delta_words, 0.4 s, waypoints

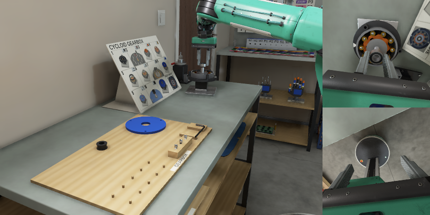R 500 26 1221, -1 100 -1, 62 1 78, 110. L 204 257 1374, 0 100 0, -93 0 37, 31. Base. Camera 403, 0 33 94, 100 0 0

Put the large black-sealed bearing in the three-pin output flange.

R right 0 tipaway 0 L left 2 near 2 tipaway 0 close 30 B500500500
